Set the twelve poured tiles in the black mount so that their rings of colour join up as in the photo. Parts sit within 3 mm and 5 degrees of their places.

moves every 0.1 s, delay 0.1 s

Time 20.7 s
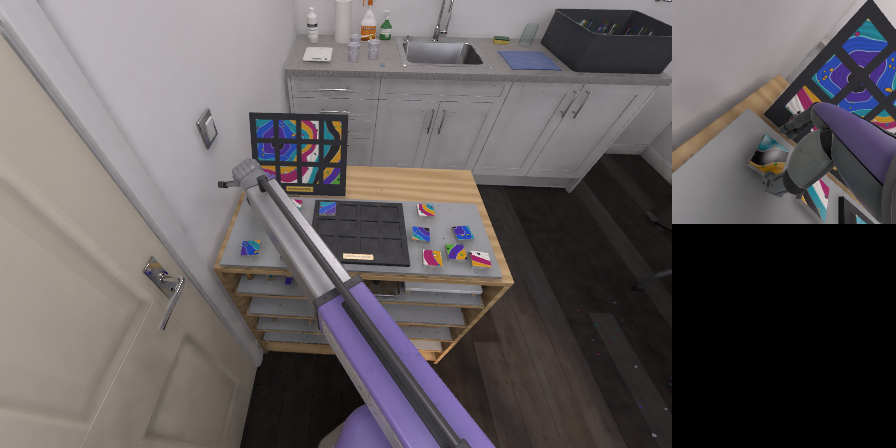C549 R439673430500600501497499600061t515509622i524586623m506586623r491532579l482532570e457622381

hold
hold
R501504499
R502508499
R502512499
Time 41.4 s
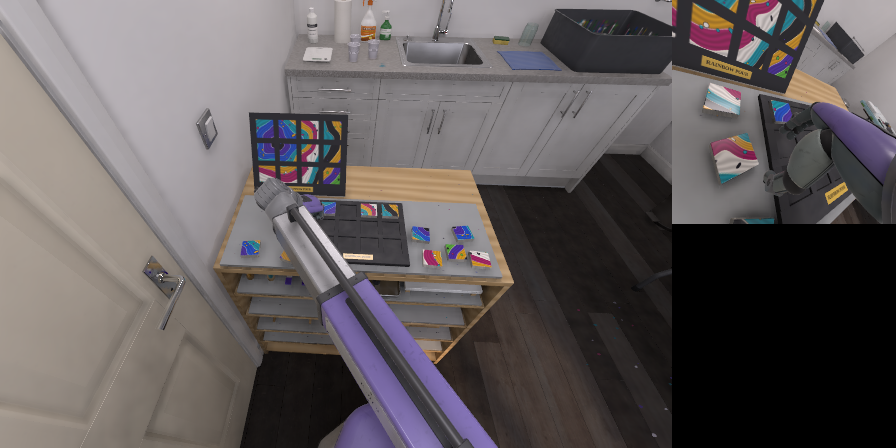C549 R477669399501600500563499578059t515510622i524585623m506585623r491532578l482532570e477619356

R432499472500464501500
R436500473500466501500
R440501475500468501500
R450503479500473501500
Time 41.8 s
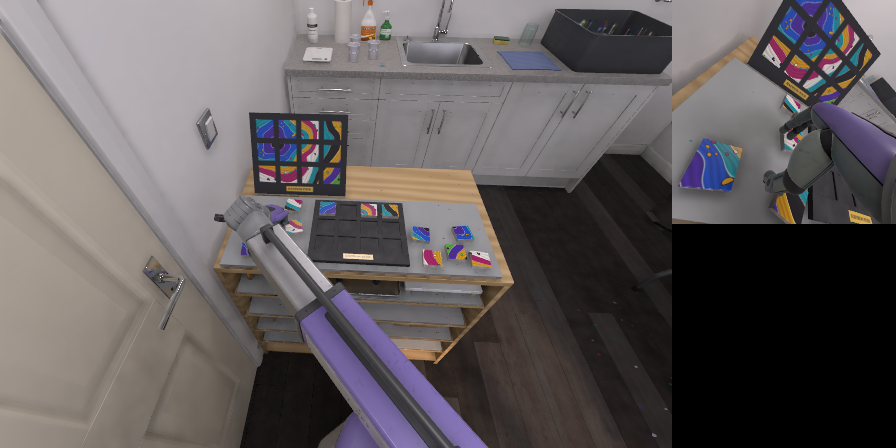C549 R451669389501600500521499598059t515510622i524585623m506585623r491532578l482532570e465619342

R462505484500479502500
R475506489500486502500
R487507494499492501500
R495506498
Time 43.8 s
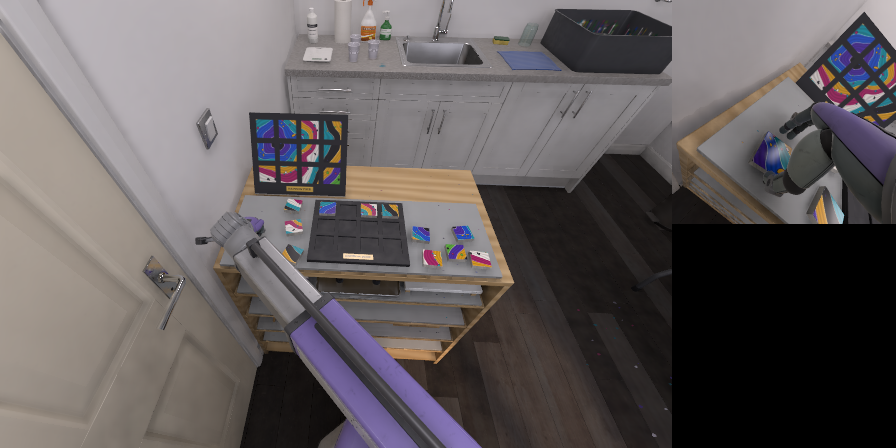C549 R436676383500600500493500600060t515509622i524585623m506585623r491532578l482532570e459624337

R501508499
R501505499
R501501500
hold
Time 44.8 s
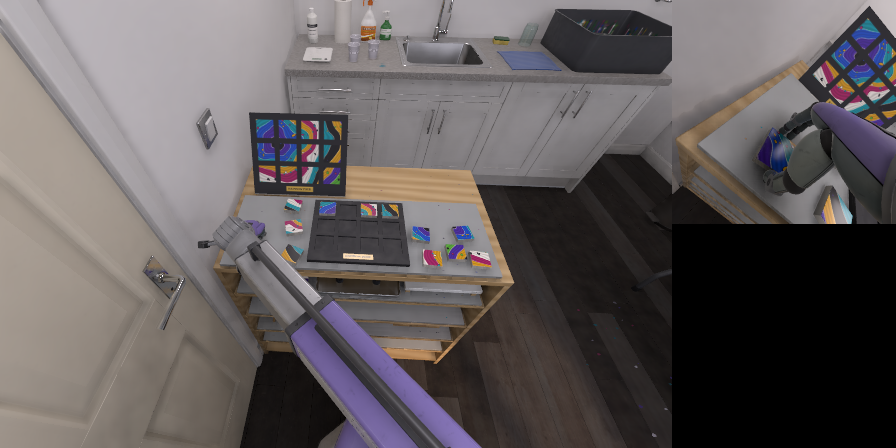C549 R436679383500600500493500600055t515511622i524581623m506583623r491532578l482532570e459627337

Rt500498500i500499500m500495500
Rm500495500
Rt500504499i500499500m500499499
Rt500512499i499495500m500498499r500499497l501500498
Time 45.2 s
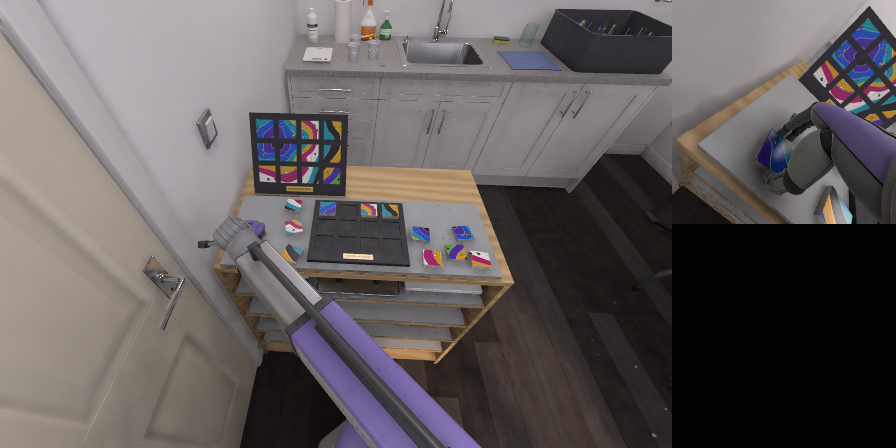C549 R436679383500600500493500600053t515510622i524579623m506578623r491532578l482532570e459627337

Rt500517498i499493500m500495499r500499496l502499496
Ri499491500m500492499r500499496
R501496500t501516497i499490499m500491498r500499496l502499496
R501490500r500499496l501499496
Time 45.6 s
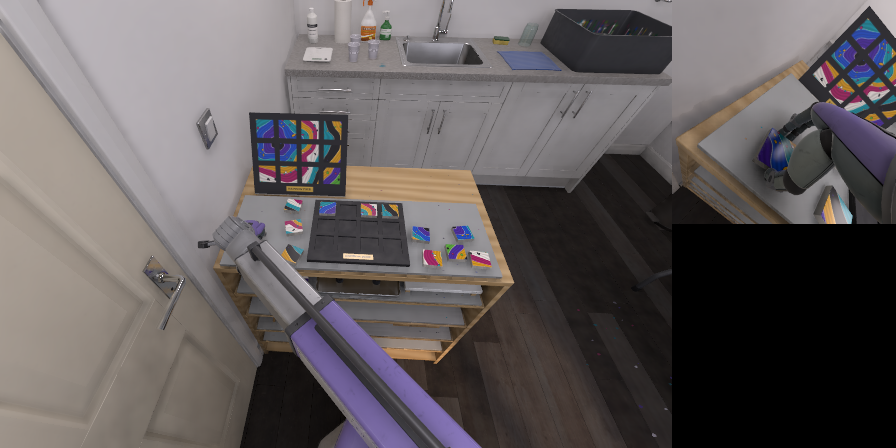C549 R436679383500600500493500600050t515513622i524579623m506579623r492531575l483531567e459627337

R501483499r500499496l501499496
R500479499r500499496l501499496
R504480501r500499496l501500497
R510485505r500499496l501500497
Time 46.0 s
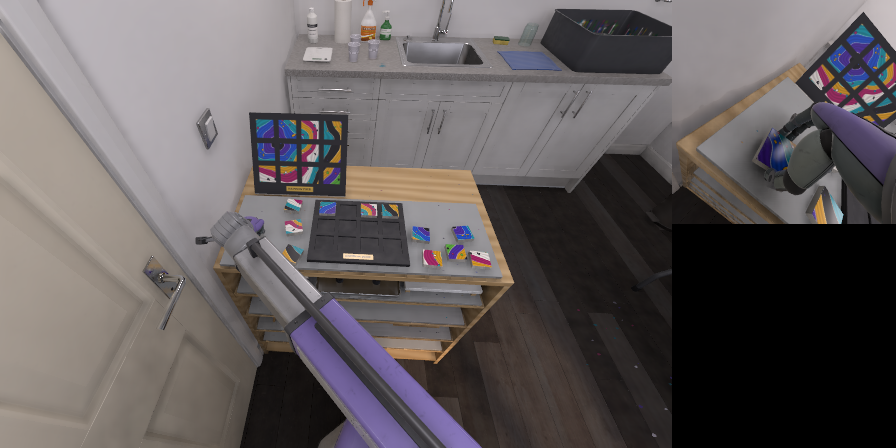C549 R436674383500600500493500600050t515514622i524578623m506579623r492529571l484530562e459623336

R525490512500501500500r500499496
R541495521500502500500
R555498528500503500500r500500496l500501499
R560499531500503500500
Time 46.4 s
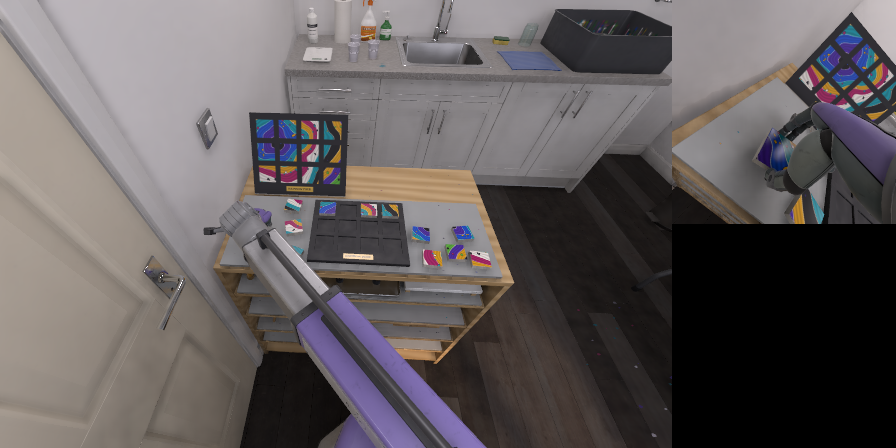C549 R445670387500600500494500600049t515514622i524578623m506579623r492528568l484530558e466619340

R561499531501503500500
R561499530501503500500
R562499530500503499500r500500497l500501500
R561499531500504499500
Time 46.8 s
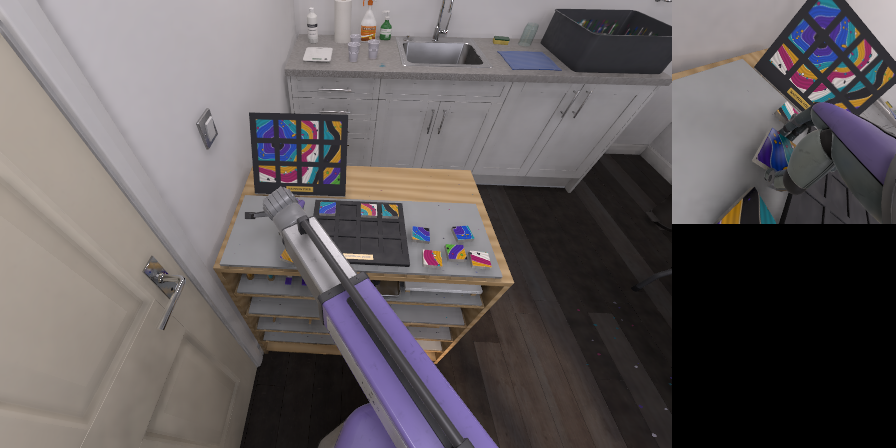C549 R468670399499600500498500600049t515514622i524578623m506579623r492529566l483531557e485619349

R561499531
R560499531501503500500
R559499529501503500500
R554500527500503500500
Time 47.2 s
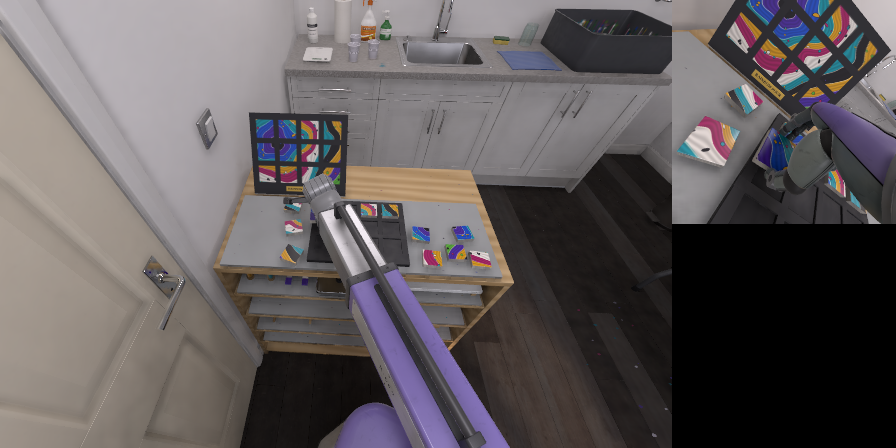C549 R491670411500600500502500600049t515514622i524578623m506579623r492529564l483532556e504619360

R545501522500503500500
R535502517
R523503511
R513503506501501499500
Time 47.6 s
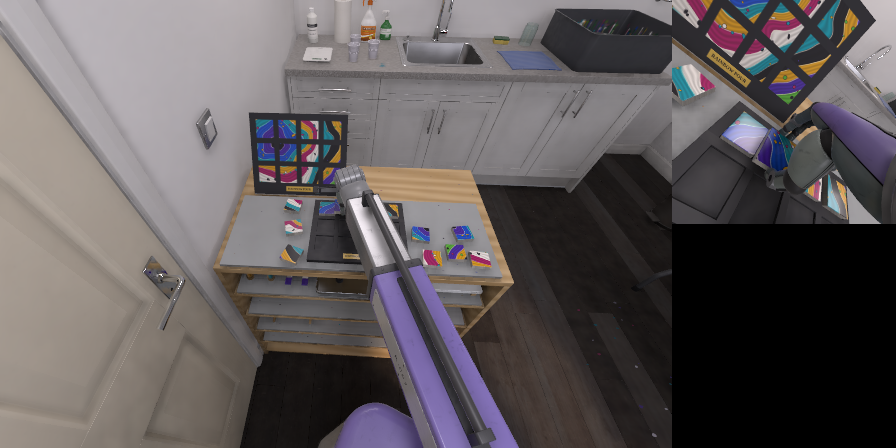C549 R509671421499600500506500600049t515514622i524578623m506579623r492529564l483532556e518620368

R506503502
hold
R501501499
hold
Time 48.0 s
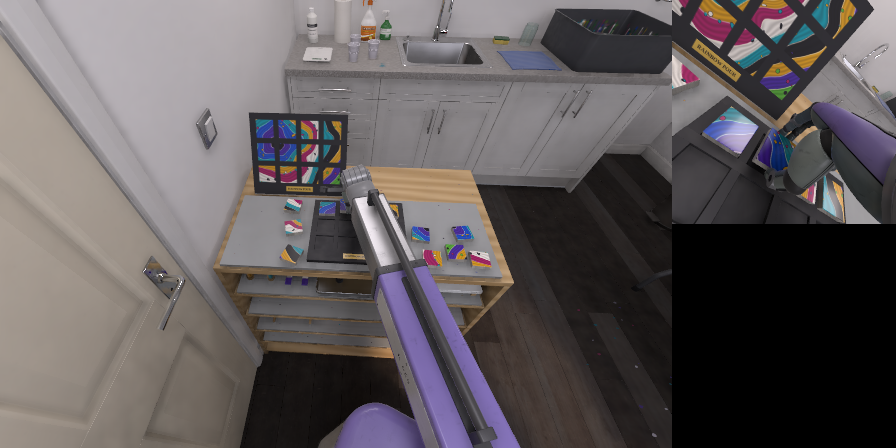C549 R513672422500600500507500600049t515514622i524578623m506579623r492529564l483532556e520621370

hold
hold
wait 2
R500498498
hold
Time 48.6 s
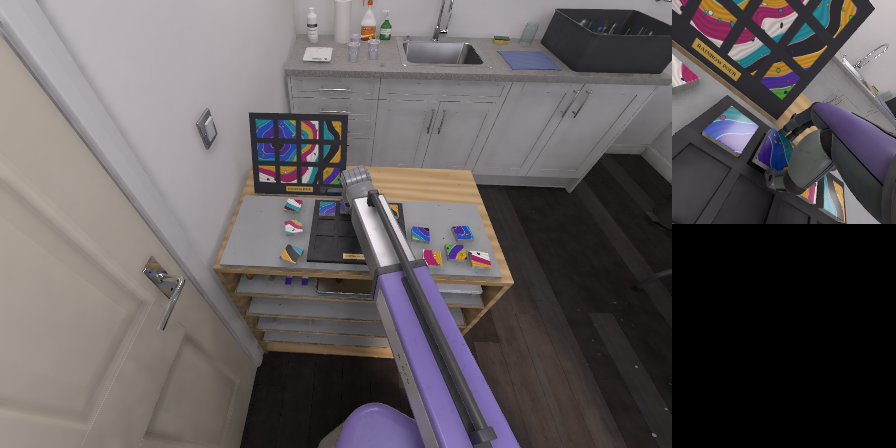C549 R513673422500600500507500600049t515514622i524578623m506579623r492529564l483532556e520622369

hold
hold
R501502499
R501506499500501500500
R501509499
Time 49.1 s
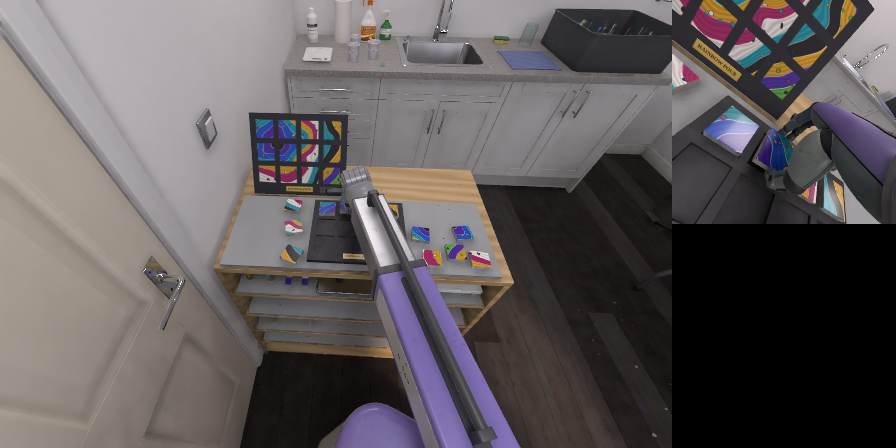C549 R513673422500600500507500600049t515514622i524578623m506579623r492529564l483532556e520622369

R501509499
R501506499
R501502499
R500500499
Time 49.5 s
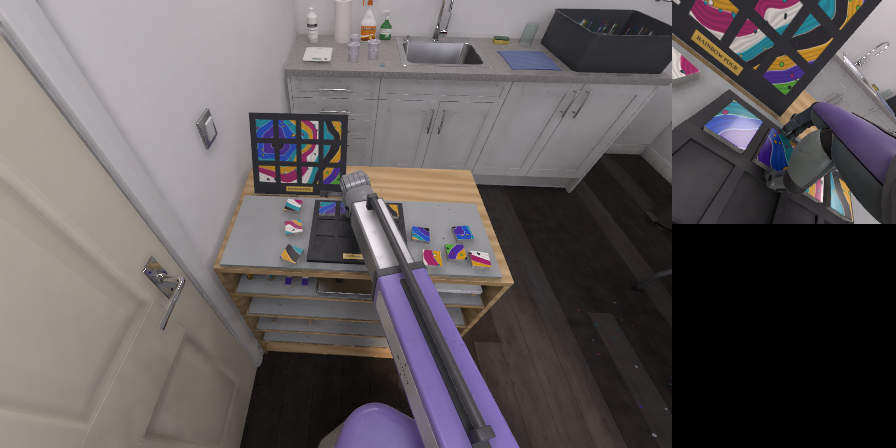C549 R513676422500600500507500600049t515514622i524578623m506579623r492529564l483532556e520625369

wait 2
Rt501508499i500495500m500496499r500500499
Rt501500500i500499500m500499500r500500501
Rt500499500i500501500m500501500r499500500
Rr500500499
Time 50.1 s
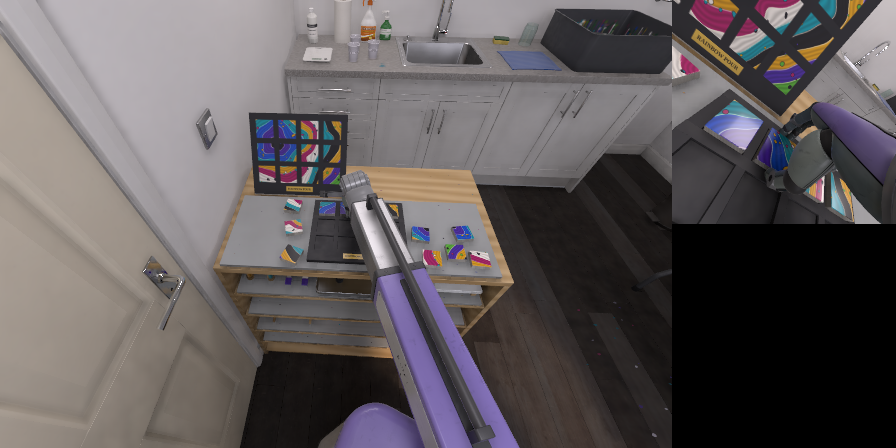C549 R513677422500600500507500600051t515514622i524580623m507580623r492529564l483532556e520625370

R500500498t500498500i500501500r500500499
Ri500501500m500501500r501500500
Rt500494500i500505500m500505500r500500501l500500501
Rt500493500i500505500m500506500r499501506l500499505
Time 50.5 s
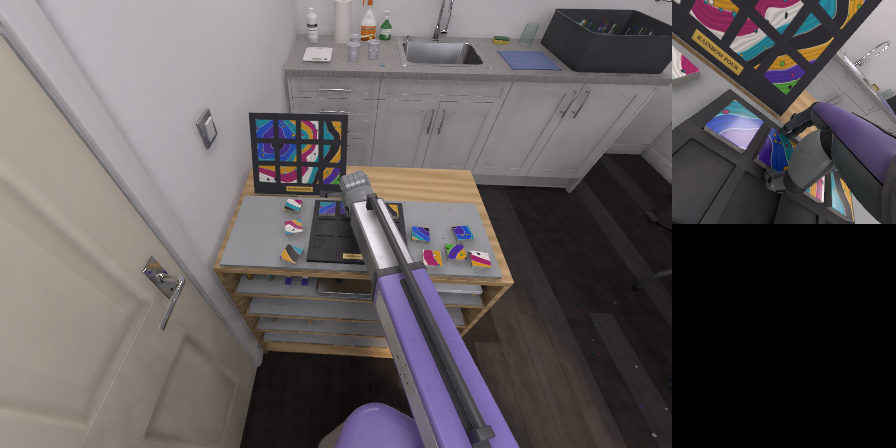C549 R513677422500600500507500600053t515513622i524581623m507582623r493529565l483532557e520625369

Rt501493500m500504500l499500509
Rt500495500l500500506
R501497499r500502505l500501508
R501492499t500502500r500502505
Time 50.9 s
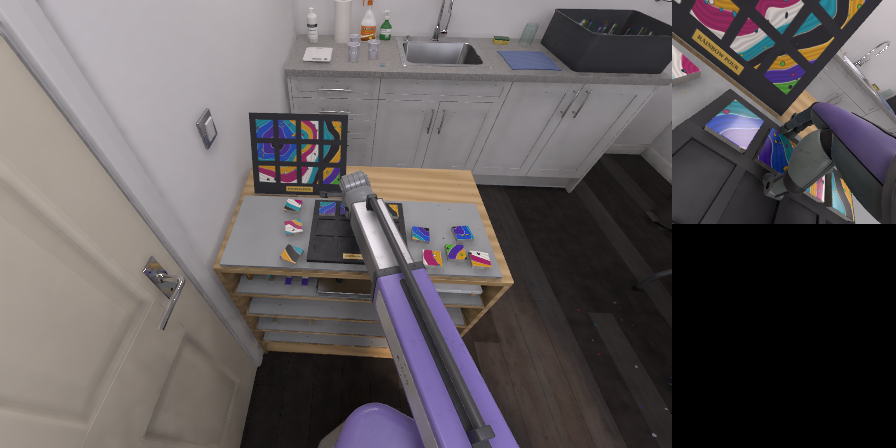C549 R513677422500600500507500600065t515506622i524586623m507587623r492529571l482531563e520625369

R501486499t500503500r500501503l500501506
R501482499t500503500r499500502l500501502
R496483500r500500502l500501502
R489488501
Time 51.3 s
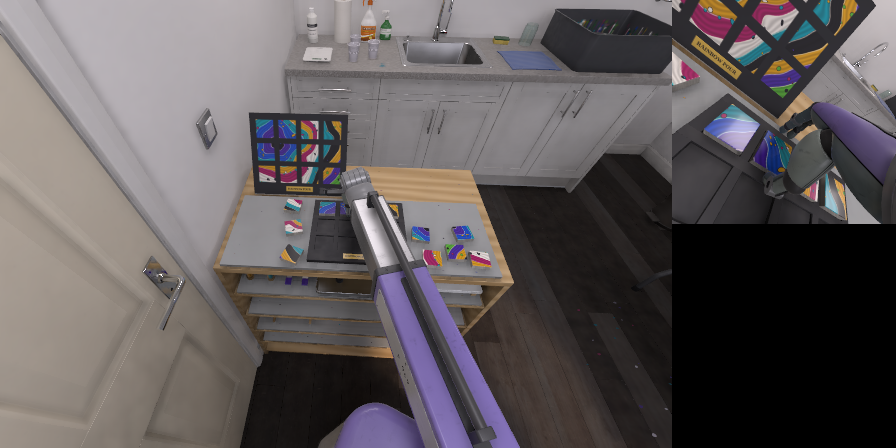C549 R513673422500600500507500600063t515508622i524586623m507587623r492531576l482532569e520622369

R473493503500502500500r500500501
R454496505500503500500
R438498507500504500500
R431499508500504500500
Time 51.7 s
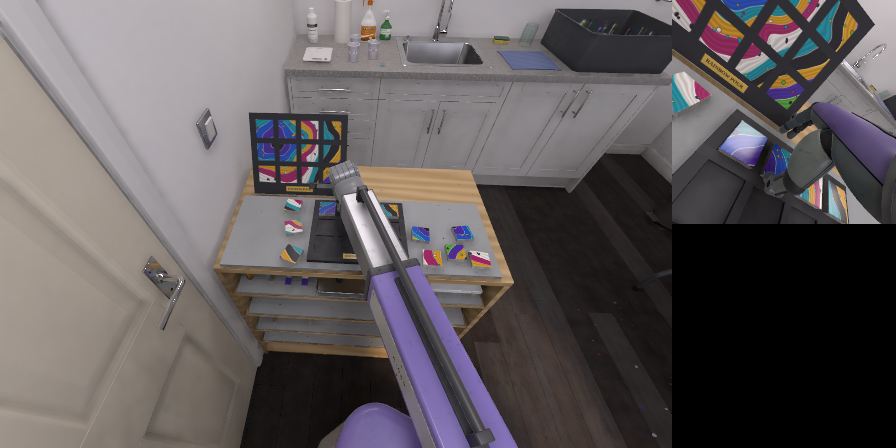C549 R503670423500600500510500600062t515509622i524586623m507587623r491531578l482532570e511619371

R434499509500504500500
R439500508500504501500
R448502506501503501500
R460504504501502500500
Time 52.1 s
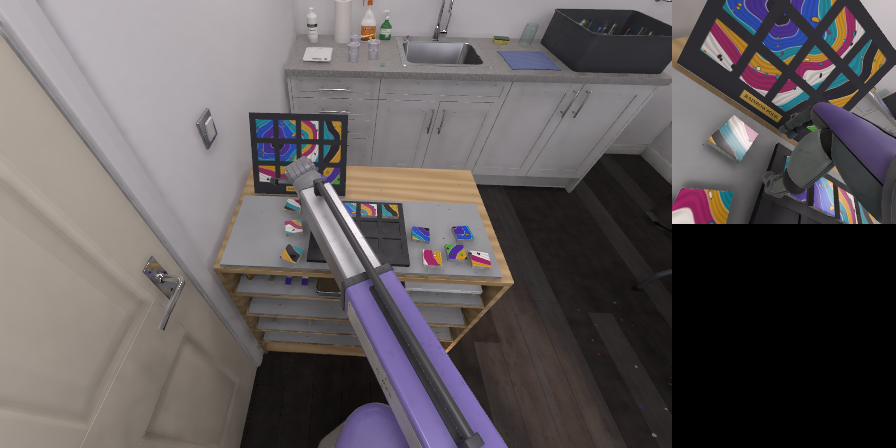C549 R477670427500600500515500599062t515509622i524586623m507587623r491531578l482532570e487619376

R474506502
R487506501
R494506500500500501500
R498504500
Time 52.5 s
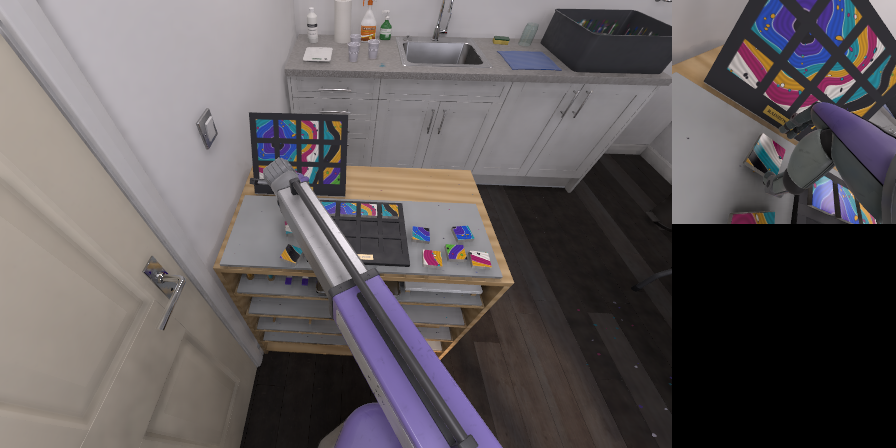C549 R466672429501600500517499599062t515509622i524586623m507587623r491531578l482532570e476621378

R500502499
hold
hold
hold
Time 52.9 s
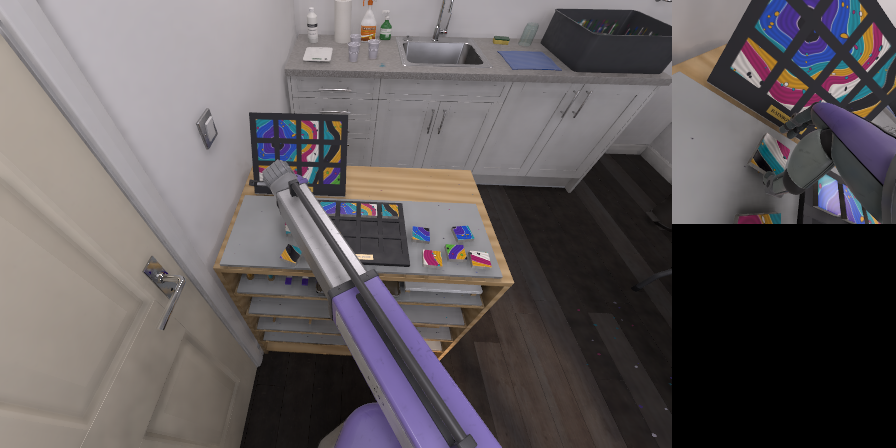C549 R465674429500600500517500599062t515509622i524586623m507587623r491531578l482532570e476622378

R501503500
R502508499
R502511499
R501511499
R501508500
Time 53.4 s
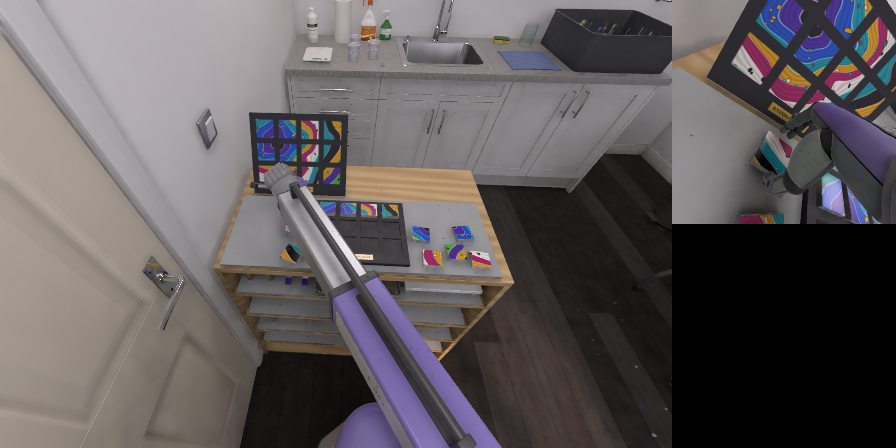C549 R465676429500600500517500599062t515509622i524586623m507587623r491531578l482532570e476625378

R500505499
R501501499
hold
hold
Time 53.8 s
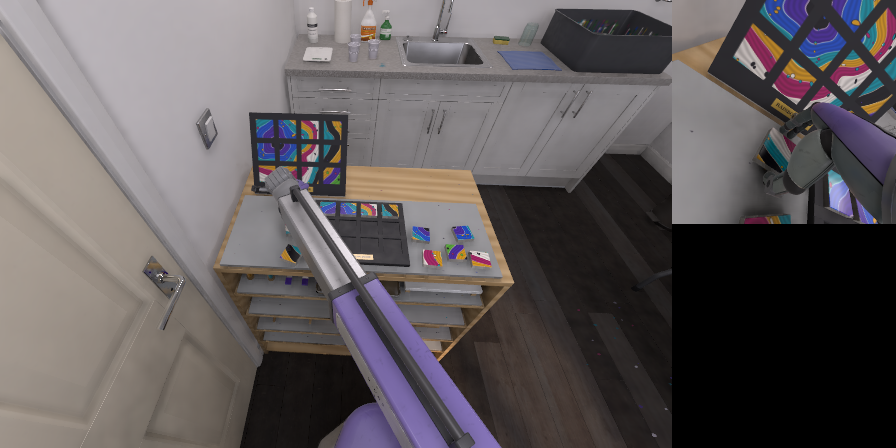C549 R465679429500600500517500599062t515509622i524586623m507587623r491531578l482532570e476627378

hold
Rt500501500i500498500m500498500
Rt500504500i500494500m500495500
Rt500504500
Rt500504500i500495500m500495500
Ri500495500m500495500
